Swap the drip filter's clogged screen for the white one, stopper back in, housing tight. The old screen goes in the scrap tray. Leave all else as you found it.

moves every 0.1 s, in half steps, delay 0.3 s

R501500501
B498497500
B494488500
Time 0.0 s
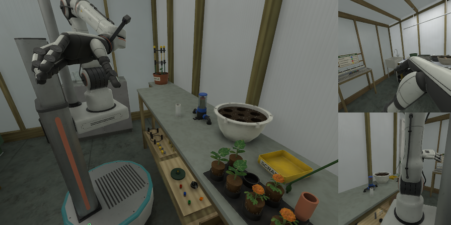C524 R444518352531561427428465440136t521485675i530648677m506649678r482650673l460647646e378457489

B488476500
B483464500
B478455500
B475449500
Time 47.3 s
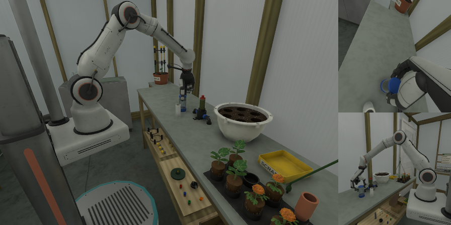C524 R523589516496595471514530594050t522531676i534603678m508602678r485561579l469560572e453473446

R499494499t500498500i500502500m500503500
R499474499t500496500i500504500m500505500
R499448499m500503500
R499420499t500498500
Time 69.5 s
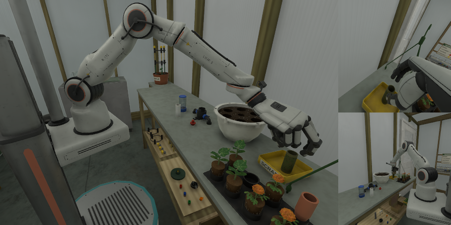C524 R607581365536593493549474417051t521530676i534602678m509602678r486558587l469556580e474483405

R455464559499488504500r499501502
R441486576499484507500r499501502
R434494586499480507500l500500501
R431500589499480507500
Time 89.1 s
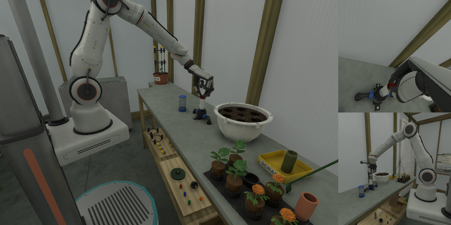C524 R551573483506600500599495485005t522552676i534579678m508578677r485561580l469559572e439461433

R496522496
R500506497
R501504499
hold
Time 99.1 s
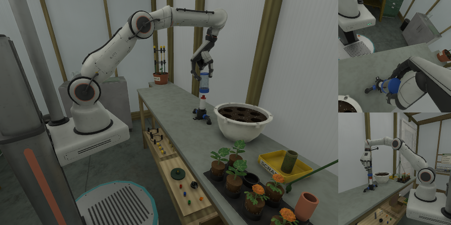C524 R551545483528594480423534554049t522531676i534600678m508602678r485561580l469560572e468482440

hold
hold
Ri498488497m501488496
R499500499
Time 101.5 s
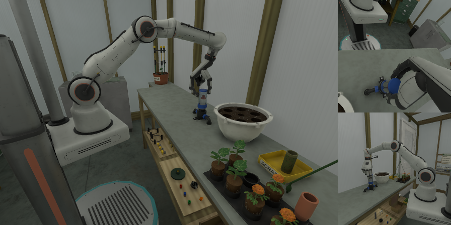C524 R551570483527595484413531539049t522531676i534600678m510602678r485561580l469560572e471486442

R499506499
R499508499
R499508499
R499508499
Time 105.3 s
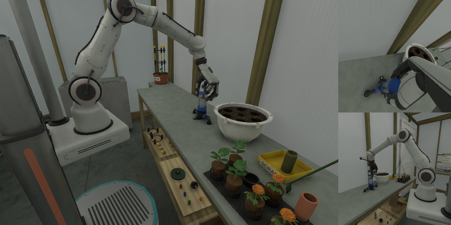C524 R552574483477595521579530447049t523530676i534600678m509602677r485561580l469560572e451468436

R487500499503614506500
R487500501504614504500
R489500503504614504500
R489500506504612504500
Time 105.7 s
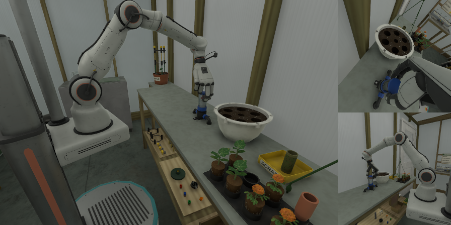C524 R552574482500595532512531406049t522530676i534600677m509601677r485561580l469560572e456473441

R490500507506612503500
R492500508506612500500
R494500508506600497500
R497498508506578497500
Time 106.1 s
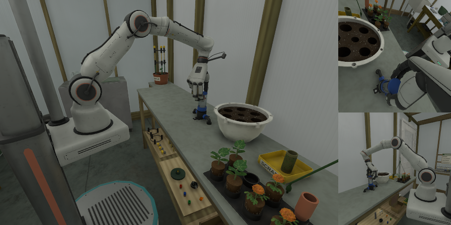C524 R551574482524595522436532430049t522530676i534600677m509601677r485561580l469560572e464481445

R499498507506552497500t499519496m500491498
R499498504506524497500
hold
hold
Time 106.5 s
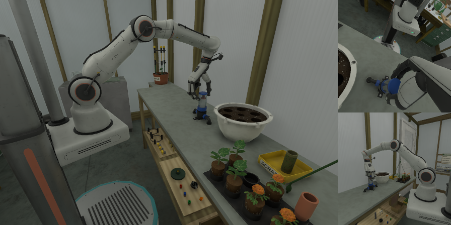C524 R551574483533594502406533487049t522530676i534599677m509601677r485561580l469560572e469485444

R497498500499500499500
R497498500499500499500
hold
hold
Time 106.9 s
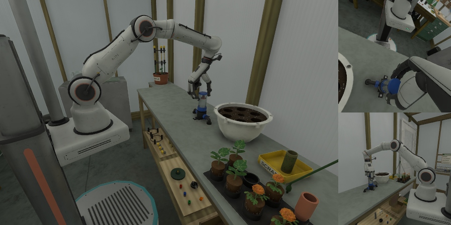C524 R550574483533595501406533494049t522529676i534599677m509601677r485561580l469560572e470485444

R497498500499500499500
hold
hold
hold
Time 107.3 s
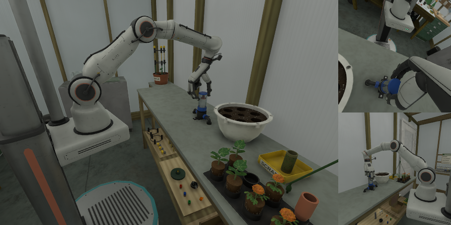C524 R550575483532595500405532494049t522529676i533599677m509601677r485561580l469560572e470486444

hold
R499498501504492496500t500511498i499496499m500496499r500501500l499500500
R499498501506488494500t500501500i500499500m500499500r501500500
R499498501504490496500t500499500i500501500m500501500
R500498503501492496500t499499500i500501500m500502500
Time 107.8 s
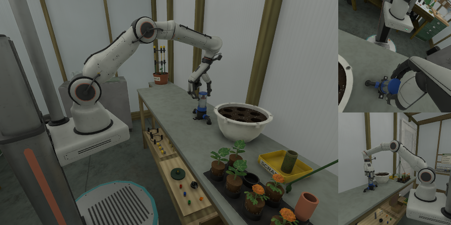C524 R550575483532595499405531495049t521529676i533599677m509601677r485561580l469560572e471487444

R501498501501490496500t498499500i500502500m500502500
R500496497500480497500t499498500i500502500m500503500r499500500l501500500
R500496494501460499500t499495500i499507500m500506500r499498503l502498503
R501498493501438499500t500496500i499508500r499499505l501499503
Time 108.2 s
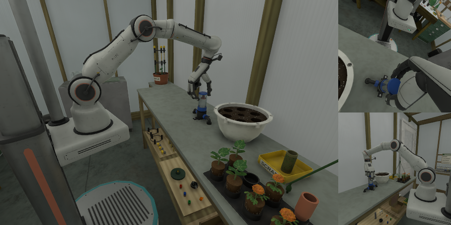C524 R550574483533594503406533490054t522527677i534602678m509603678r486561580l467559572e469485444

R503498492501414499500t500498500i500506500r500499505l501499506
R504500490499394499500t500501500i500502500r500498509l501499504
R507498490499386499500t500501500r500498507l501498507
R507498493500384500500i500499500r500499507
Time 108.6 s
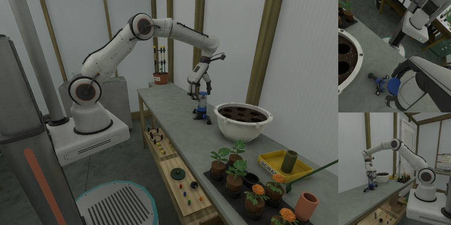C524 R551574483530594516416534458065t521523677i533609678m509608678r486559583l468558575e468483444

R506498494500384500500r500500503l501499505
R507500496499384499500r500500502
R507498499500386497500
R507498501500384497500
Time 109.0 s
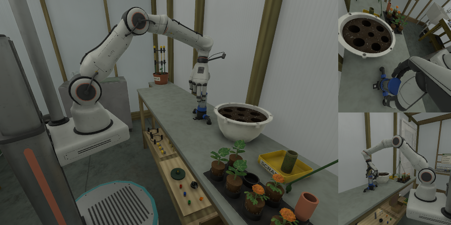C524 R551574483508594534477535409065t521523677i533610678m509609678r486557592l469556582e462478443

R507496501500388497500l500500501
R506496503501392499500
R504498504501398499500
R503498506503404497500
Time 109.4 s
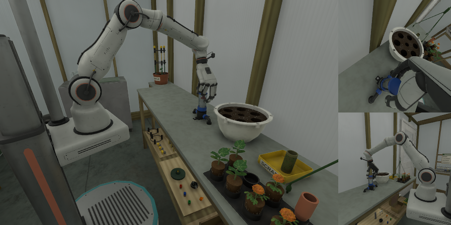C524 R551574483479594528555535424064t521523677i533609678m509609678r486557593l470556584e457472440

R501498504503412497500
R500496503503418497500
R499498504504420499500
R499498504504422499500
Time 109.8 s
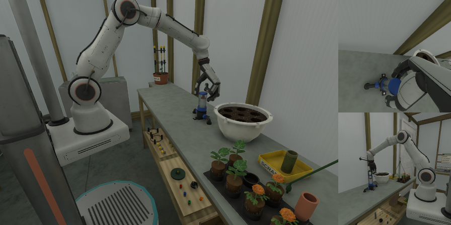C524 R552574483465594506592535482064t521523677i533609678m509609678r486557594l469556585e455470436

R499498504503422500500
R496498504503422500500
R494498503503422500500
R494498503503424500500
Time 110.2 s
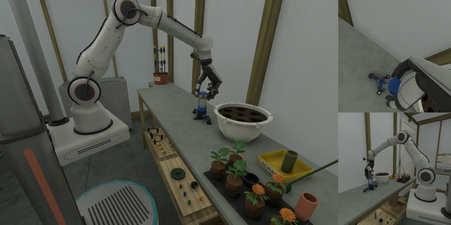C524 R552574483468594485586535538064t521523677i533609678m509609678r486557594l469556585e456470435

R494498503503422500500
R493500501504420501500
R493498499504420501500
R493498499501416501500
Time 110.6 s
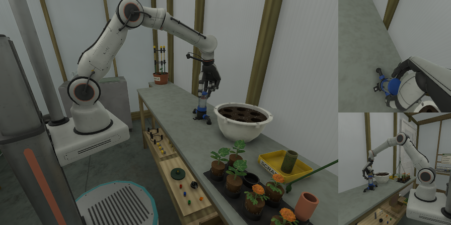C524 R551574484482594470550535579064t521523677i533609678m509609678r486557594l469556585e459472435

R493498499501412501500
R492500497501408501500
R492500494500406503500
R492498494500406503500
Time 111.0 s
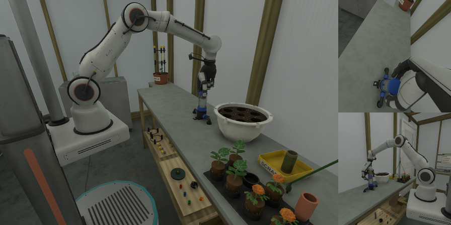C524 R551574484503594466494534594064t521523677i533609678m509609678r486557594l469556585e463476436

R494500494500406503500
R494498494499416501500
R494500494499434501500
R497500494499458501500
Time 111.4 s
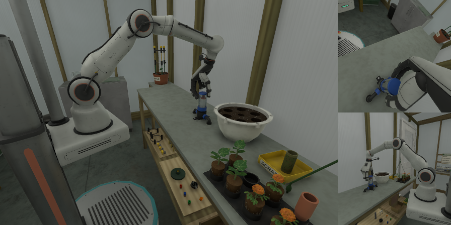C524 R551574483525594476434534567064t521523677i533609678m509609678r486557594l469556585e468481439

hold
hold
R497498500499500501500
hold
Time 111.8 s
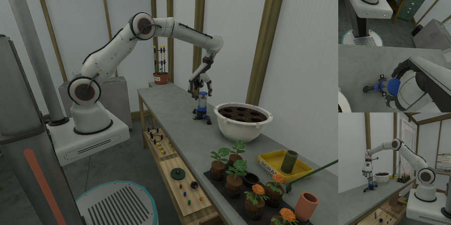C524 R551574483533594488412535534064t521523677i533609678m509609678r486557594l469556585e469483441

R499498499t500501500
R499498499500502500500t500505500i500496500m500495500
R499498499500504500500
R499498499500506500500t500505500i500496500
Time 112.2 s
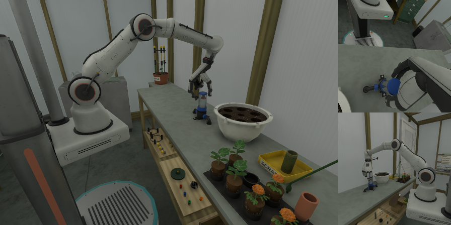C524 R551574483532594488412534533064t521523677i533609678m509609678r486557594l469556585e469484442

R499498499500506500500t500499500i500496500m500496500
R499498499500512500500m500496501
R500498500500522500500i500496501m500495501
R501498501500540500500i500496501m500501500
